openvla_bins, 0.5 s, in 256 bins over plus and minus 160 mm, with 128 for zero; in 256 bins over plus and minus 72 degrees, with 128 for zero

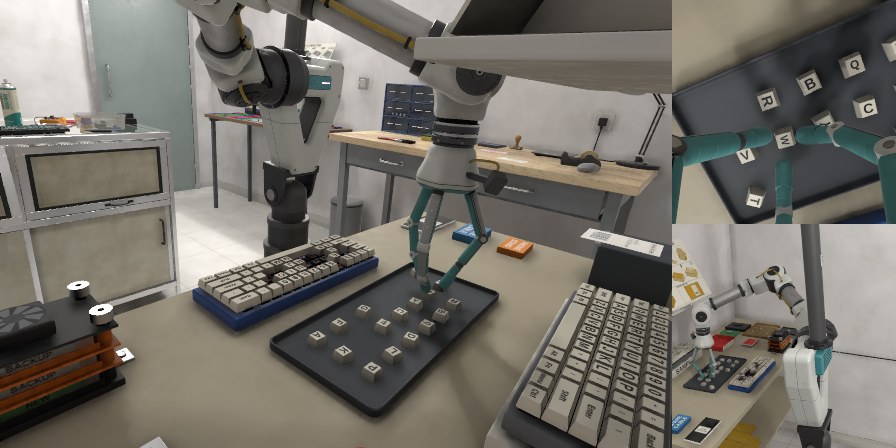R 144 85 602, -7 94 33, -100 -8 3, 24, tips 0 -19 199, 16 9 199, -16 9 199. Base. Camera 300, 7 -94 -33

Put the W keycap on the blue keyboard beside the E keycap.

128 139 131 128 128 128 26 128 131 128 125 127 128 131 126 128 128 128 128
